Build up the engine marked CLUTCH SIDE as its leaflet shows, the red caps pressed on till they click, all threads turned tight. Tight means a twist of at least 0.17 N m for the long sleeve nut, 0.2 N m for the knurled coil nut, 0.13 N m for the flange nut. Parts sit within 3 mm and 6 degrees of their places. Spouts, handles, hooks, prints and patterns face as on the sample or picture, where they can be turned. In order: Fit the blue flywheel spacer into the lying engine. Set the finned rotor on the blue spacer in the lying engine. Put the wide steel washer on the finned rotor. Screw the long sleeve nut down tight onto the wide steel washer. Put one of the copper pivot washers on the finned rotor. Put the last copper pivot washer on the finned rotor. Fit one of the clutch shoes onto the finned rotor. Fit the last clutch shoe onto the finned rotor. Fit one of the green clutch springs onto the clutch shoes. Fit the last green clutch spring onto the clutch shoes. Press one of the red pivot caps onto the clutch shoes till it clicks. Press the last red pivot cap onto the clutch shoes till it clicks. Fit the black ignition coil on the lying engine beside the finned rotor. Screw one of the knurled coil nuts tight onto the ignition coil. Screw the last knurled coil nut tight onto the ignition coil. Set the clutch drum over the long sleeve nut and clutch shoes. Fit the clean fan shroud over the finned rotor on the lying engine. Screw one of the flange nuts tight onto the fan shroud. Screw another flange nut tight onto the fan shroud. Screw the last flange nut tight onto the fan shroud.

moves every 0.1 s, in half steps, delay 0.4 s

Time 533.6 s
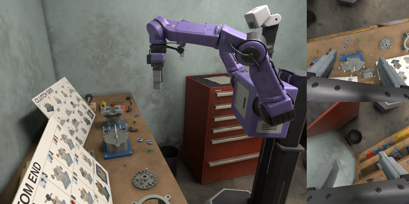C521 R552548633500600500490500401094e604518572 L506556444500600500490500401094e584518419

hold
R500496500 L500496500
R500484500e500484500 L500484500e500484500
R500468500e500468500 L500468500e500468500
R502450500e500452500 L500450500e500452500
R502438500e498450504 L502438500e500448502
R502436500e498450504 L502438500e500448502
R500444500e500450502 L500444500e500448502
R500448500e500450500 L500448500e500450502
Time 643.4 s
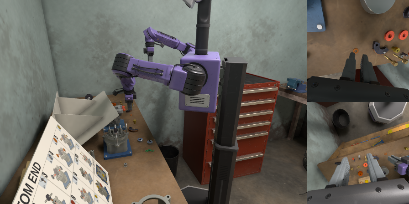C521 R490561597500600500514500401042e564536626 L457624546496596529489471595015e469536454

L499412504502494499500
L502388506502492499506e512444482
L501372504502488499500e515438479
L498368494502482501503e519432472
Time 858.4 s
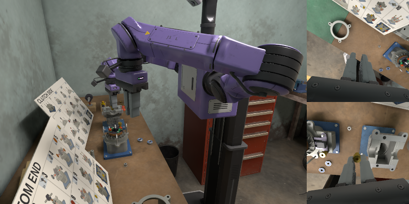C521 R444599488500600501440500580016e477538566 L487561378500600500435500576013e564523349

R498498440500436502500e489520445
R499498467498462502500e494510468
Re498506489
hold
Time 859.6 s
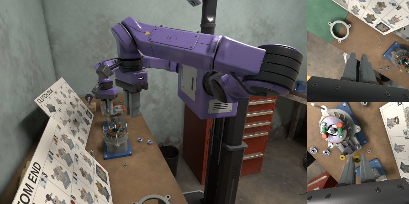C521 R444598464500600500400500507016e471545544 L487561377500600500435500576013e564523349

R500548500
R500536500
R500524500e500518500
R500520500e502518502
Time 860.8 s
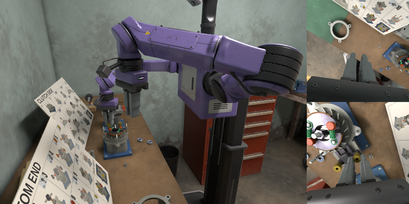C521 R443612464500600500400500507016e470552543 L487561378500600500435500576013e564523349

hold
R500498500
R501496496
R500496488
R499496484
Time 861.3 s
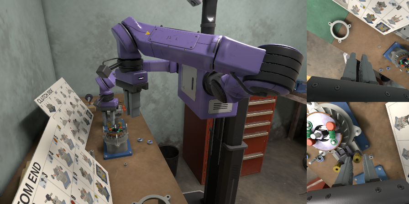C521 R443613464500600500400500506026e470552544 L487561377500600500435500576013e564523349

hold
hold
hold
R500500500500500500474
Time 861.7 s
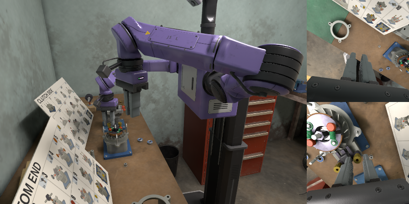C521 R443612463500600500400500507026e470552543 L487561378500600500435500576013e564523349

R500500500
hold
hold
hold
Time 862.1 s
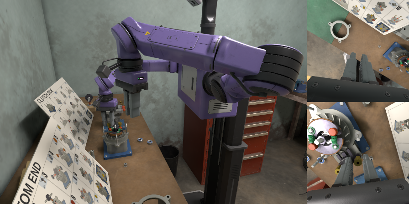C521 R443612462500600500400500507026e470552541 L487561377500600500435500576013e564523349

hold
R500500500500544500500
R500500500500590500500e500482500
R500500500500624500500
R500500500500632500500
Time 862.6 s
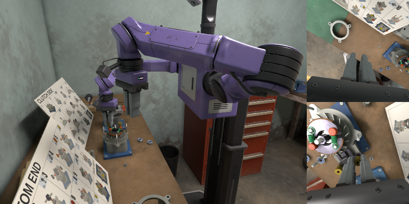C521 R443612462500600500400500507016e470552541 L487561378500600500435500576013e564523349

R500500500500634500500e501468496
R500500500500634500500
R500500500500634500500
R500500500500634500500e504464493
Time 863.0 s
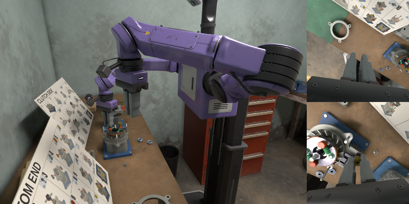C521 R443612462500600500423500564016e470547541 L487561378500600500435500576013e564523349

R502500500500634500500
R502500498500634500500e504468489
R500500498500634500500
R500500498500634500500
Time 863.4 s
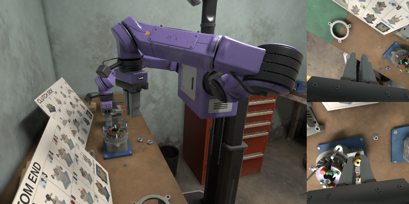C521 R443612462500600500484500599016e470543540 L487561378500600500435500576013e564523348

R500502498500634500500e508462481
R500502498500634500500
R500502498500634500500e510466482
R500502498500634500500
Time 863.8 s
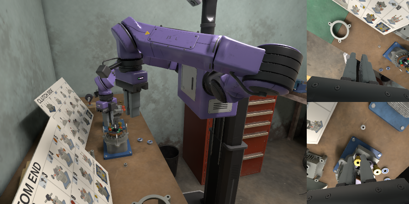C521 R443612462500600500561500579016e471536538 L487561378500600500435500576013e564523349

R500502498500634500500
R500502498500634500500e516462475
R500502498500634500500
R500502498500632500500
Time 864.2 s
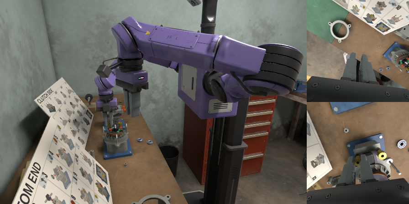C521 R443612462500600500600500499016e474527534 L487561378500600500435500576013e564523349

R500502498500632500500e519464467
R498502498500634500500
R498502498500634500500
R498502498500634500500e526468463
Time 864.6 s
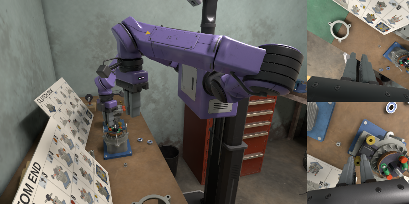C521 R443612462500600500568500426016e477520529 L487561378500600500435500576013e564523349

R498502500500634500500
R498502500500634500500
R498502500500632500500e529474457
R498502500502632500500
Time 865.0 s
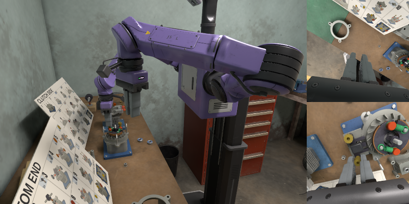C521 R443612462500600500493500400016e481514523 L487561378500600500435500576013e564523348

R500502500502632500500
R500502500502634500500e532484454
R500502500502634500500
R500502500500626500500
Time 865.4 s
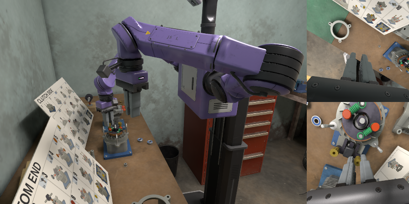C521 R443612462500600500422500437016e486509516 L487561378500600500435500576013e564523348

R500502500500588500500
hold
R500502500502512500500
hold
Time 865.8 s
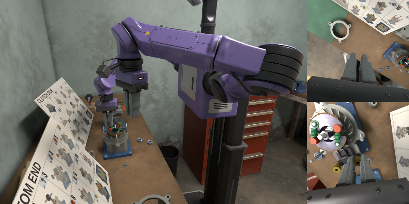C521 R443612462500600500401500513016e492506508 L487561378500600500435500576013e564523348

hold
R500502500500498500510
hold
hold
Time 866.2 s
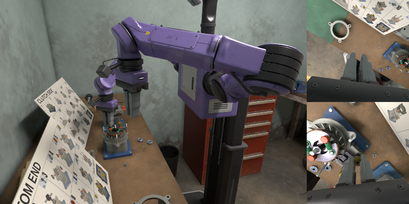C521 R443612462500600500405500533016e494506505 L487561378500600500435500576013e564523348

hold
R500500500500492500500
R500500500500456500500
R500500500500414500500e477506532
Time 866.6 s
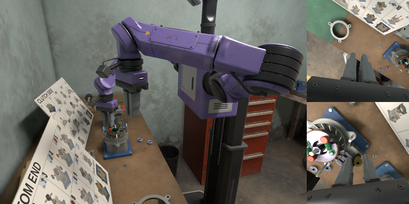C521 R443613462500600500405500532026e493506505 L487561377500600500435500576013e564523348

R500500502500384500500
R500500502500374500500
R500500502500372500500e468516546
R502500500500372500500
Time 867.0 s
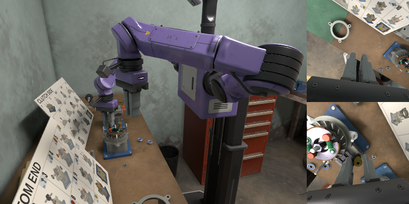C521 R443613462500600500401500510026e492507507 L487561377500600500435500576013e564523348

R500500498500372500500
R500500500500372500500e470526545
R500498500500372500500
R500498502500372500500
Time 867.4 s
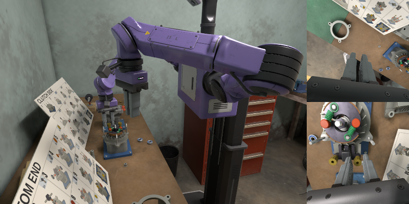C521 R443613462500600500422500437026e486509515 L487561378500600500435500576013e564523348

R500500500500372500500e473532539
R500500500500372500500
R500500500500374498500
R500500500500374500500e477540534
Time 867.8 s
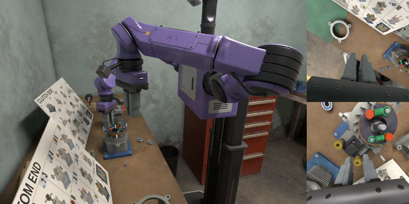C521 R443612462500600500480500402026e482513521 L487561377500600500435500576013e564523349

R500500500500372500500
R500500500500372500500
R500500502500372500500e483540525
R500500500500372500500
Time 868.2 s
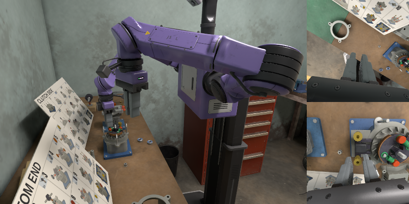C521 R443612462500600500562500422026e477520529 L487561377500600500435500576013e564523349

R502500500500372500500
R500500500500372500500e488540520
R500500500500372500500
R500500500500372500500e490542518
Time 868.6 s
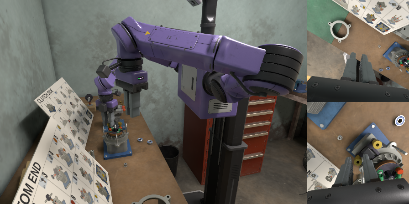C521 R443612462500600500599500489026e474527534 L487561377500600500435500576013e564523349

R500500500500372500500
R502500500500372500500e493540515
R500500500500372500500
R500500500500372500500
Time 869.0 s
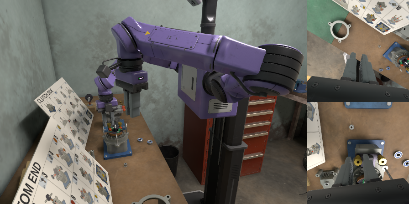C521 R443612462500600500578500562026e472534537 L487561378500600500435500576013e564523348

R500500500500372500500e496536509
R500500500500372500500
R502500500500372500500e498542512
R500500500500372500500
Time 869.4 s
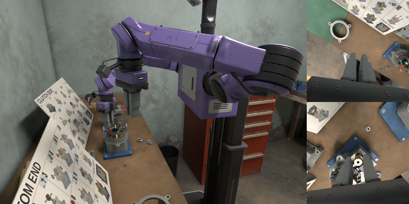C521 R443612462500600500521500598026e471539539 L487561377500600500435500576013e564523349

R500500500498372500500
R500500500500380500500e497528504
R500500500500416500500
R500500500500456500500
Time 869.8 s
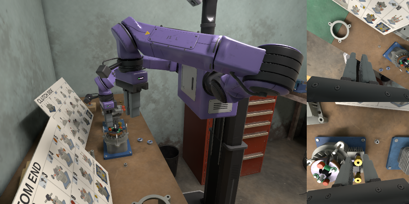C521 R443612462500600500438500578026e470547541 L487561378500600500435500576013e564523349

R500500500
hold
hold
R500500500500502500474
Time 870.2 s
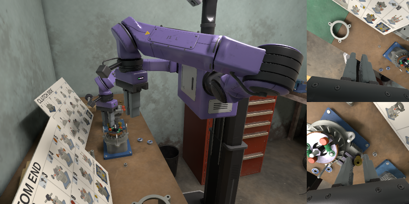C521 R443612462500600500406500534026e470550541 L487561378500600500435500576013e564523349

hold
hold
hold
hold
hold
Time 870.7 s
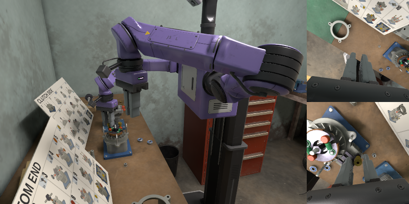C521 R443612462500600500405500532016e470550541 L487561378500600500435500576013e564523349

R500500500500544500500
R500500500500586500500e500478498
R500500500500620500500
R500500500500626500500e501472496
R500500500500628500500
R500500500500628500500e503470496
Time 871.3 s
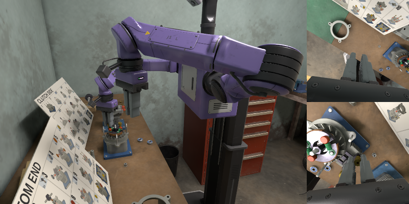C521 R443612462500600500410500544016e470548541 L487561378500600500435500576013e564523349

R502500500500628500500
R502500500500628500500e504468493
R502500498500628500500
R500500498500628500500e506466489
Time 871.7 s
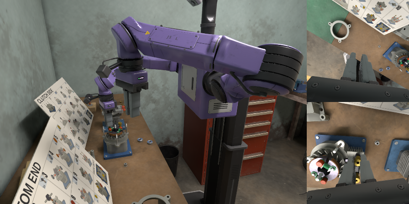C521 R443612462500600500466500594016e470543540 L487561378500600500435500576013e564523349

R500500498500628500500
R500500498500630500500e507466485
R500500498500630500500
R500500498500628500500
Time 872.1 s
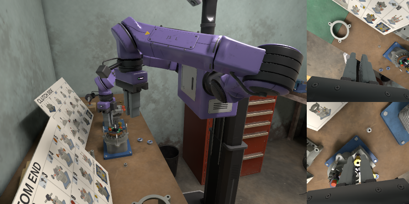C521 R443612462500600500542500591016e471537538 L487561378500600500435500576013e564523349

R500500498500628500500e512460480
R500500498500628500500
R500500498500628500500e513466478
R500500498500628500500
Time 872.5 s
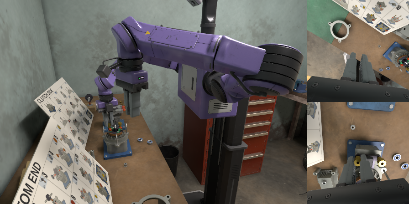C521 R443612462500600500594500534016e473530536 L487561378500600500435500576013e564523349

R500500498500628500500e516466475
R500500498500628500500
R498500498500628500500
R498500498500628500500e521466466
